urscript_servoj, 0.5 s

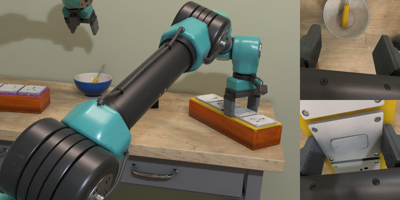R joints -6 67 47 -21 69 -45, 834 -208 78, 0 0 -100, -87 50 0, 82. L joints 2 39 78 -45 32 -143, 821 392 267, 57 13 -81, 23 -97 1, 75. Camera -400 -595 506, 82 48 -31, 51 -86 3
servoj([-0.1071, 1.1718, 0.8224, -0.3748, 1.2109, -0.7936]) # right
rq_move(33) # right
servoj([0.0386, 0.6762, 1.3665, -0.7897, 0.5561, -2.4929]) # left
rq_move(51) # left

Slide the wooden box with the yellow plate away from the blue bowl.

servoj([-0.0900, 1.1576, 0.8405, -0.3775, 1.2001, -0.6557]) # right
rq_move(60) # right
